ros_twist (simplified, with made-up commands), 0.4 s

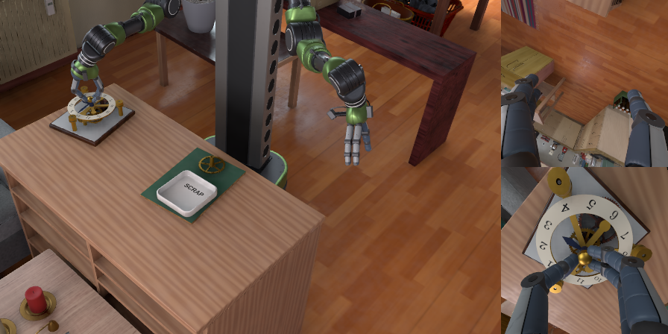R 537 -288 899, -1 0 -100, -66 75 1, 11, tips 0 -16 144, 12 13 145, -12 12 145. L 532 686 1057, 33 34 -88, -94 6 -33, 126, tips 0 75 145, 12 -74 147, -12 -74 147. Base. Camera 1766 920 2073, -68 -31 -67, -46 89 4

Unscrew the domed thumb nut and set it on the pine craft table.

right_twist: {linear: {x: 0.001, y: 0.000, z: 0.002}, angular: {x: -0.01, y: -0.01, z: 0.65}}
right_gripper: {position: 0.013}
right_thumb: {thumb_x: 0.000, thumb_y: -0.031, thumb_z: 0.010}
right_index: {index_x: 0.000, index_y: 0.023, index_z: 0.007}
right_middle: {middle_x: 0.000, middle_y: 0.019, middle_z: 0.006}
left_twist: {linear: {x: 0.000, y: -0.001, z: 0.001}, angular: {x: 0.00, y: 0.00, z: 0.00}}
left_gripper: {position: 0.126}
left_thumb: {thumb_x: 0.000, thumb_y: 0.000, thumb_z: 0.000}
left_index: {index_x: 0.000, index_y: 0.000, index_z: 0.000}
left_middle: {middle_x: 0.000, middle_y: 0.000, middle_z: 0.000}
cmd_vel: {linear: {x: 0.000, y: 0.000}, angular: {z: 0.000}}
